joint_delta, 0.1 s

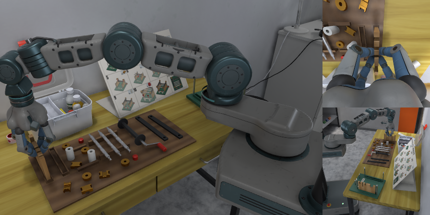R joints 3 -36 68 40 -1 72 11, 679 288 95, 0 0 -100, 93 38 0, 16, tips 0 -16 157, 18 0 157, 0 18 157, -17 0 157. Torso joints 584. Base. Camera 32 637 624, 44 -73 -52, -86 -52 0

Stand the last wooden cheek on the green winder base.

R500500498500500502500485t500518490i472500483m500472483r527500483 B500500500
